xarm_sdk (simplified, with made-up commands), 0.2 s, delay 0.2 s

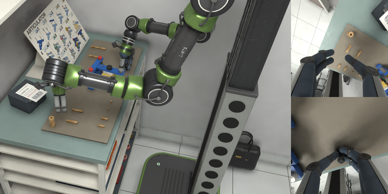R 411 -226 887, 0 0 -100, -25 -97 0, 3, tips 0 -10 145, 12 8 147, -12 12 147. L 544 257 1032, 0 0 -100, 39 -92 0, 27, tips 0 23 146, 12 -21 147, -12 -21 146. Base. Camera 102 1089 1947, 10 -72 -68, -97 -21 8
right.set_servo_cartesian([411.0, -225.6, 887.1, 179.9, -0.3, -14.6])
right.set_gripper_position(22)
right.move_thumb(0.0, -10.0, 145.3)
right.move_index(11.5, 8.5, 146.6)
right.move_middle(-11.5, 12.2, 147.0)
left.set_servo_cartesian([544.3, 256.6, 1032.2, 180.0, 0.1, 23.1])
left.set_gripper_position(181)
left.move_thumb(0.0, 22.5, 145.8)
left.move_index(11.5, -21.5, 146.6)
left.move_middle(-11.5, -21.3, 146.5)
base.move(0.0, 0.0, 0.0)

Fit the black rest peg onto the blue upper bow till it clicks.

right.set_servo_cartesian([413.7, -220.5, 923.6, 179.9, -0.2, -15.1])
right.set_gripper_position(0)
right.move_thumb(0.0, -2.5, 141.9)
right.move_index(11.5, 4.5, 145.0)
right.move_middle(-11.5, 5.4, 144.5)
left.set_servo_cartesian([544.4, 256.3, 1032.1, 180.0, 0.1, 23.1])
left.set_gripper_position(182)
left.move_thumb(0.0, 23.2, 146.2)
left.move_index(11.5, -21.6, 146.6)
left.move_middle(-11.5, -21.4, 146.4)
